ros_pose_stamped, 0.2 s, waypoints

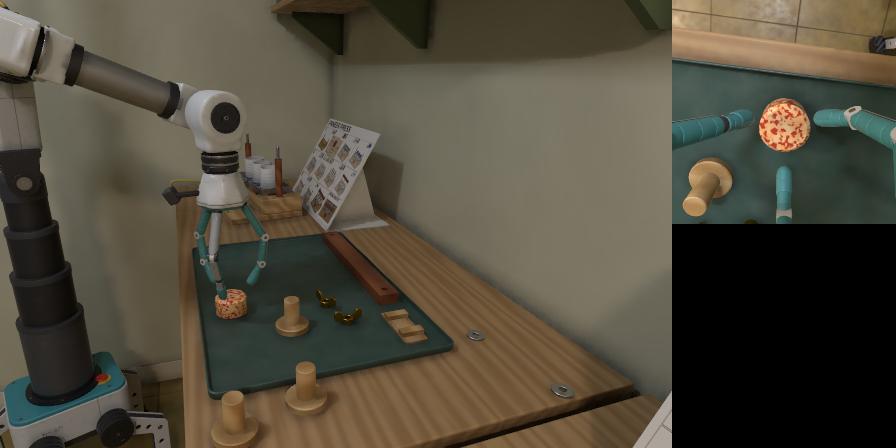R 227 -691 65, 0 0 -100, 68 73 0, 63, tips 0 -38 199, 33 19 199, -33 19 200. Base. Camera -89 -1382 426, 60 74 -32, 78 -63 1
pose: {position: {x: 0.2270, y: -0.6915, z: 0.0651}, orientation: {x: 0.364, y: 0.931, z: 0.000, w: 0.001}}
gripper: {position: 0.0634}
thumb: {thumb_x: 0.0000, thumb_y: -0.0382, thumb_z: 0.1994}
index: {index_x: 0.0329, index_y: 0.0194, index_z: 0.1993}
middle: {middle_x: -0.0327, middle_y: 0.0190, middle_z: 0.1998}
base: {forward: 0.0000, left: 0.0000, turn_left: 0.000}

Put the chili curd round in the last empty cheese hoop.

pose: {position: {x: 0.2275, y: -0.6907, z: 0.0555}, orientation: {x: 0.364, y: 0.931, z: 0.000, w: 0.001}}
gripper: {position: 0.0635}
thumb: {thumb_x: 0.0000, thumb_y: -0.0377, thumb_z: 0.1995}
index: {index_x: 0.0325, index_y: 0.0188, index_z: 0.1994}
middle: {middle_x: -0.0323, middle_y: 0.0186, middle_z: 0.1998}
base: {forward: 0.0000, left: -0.0001, turn_left: 0.000}
